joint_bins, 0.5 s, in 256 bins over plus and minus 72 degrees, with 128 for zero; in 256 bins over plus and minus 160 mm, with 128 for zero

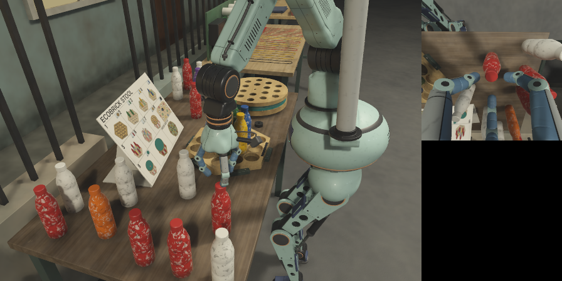R joints -65 33 99 -8 46 10, 213 468 217, 0 -1 -100, 49 87 0, 50, tips 0 -33 147, 29 17 146, -28 17 147. Torso joints 298. Base. Camera 5 1070 724, 30 -79 -54, -94 -33 -4

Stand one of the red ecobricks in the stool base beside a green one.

128 130 128 128 125 128 87 128 130 128 126 127 128 130 127 128 128 128 128 128
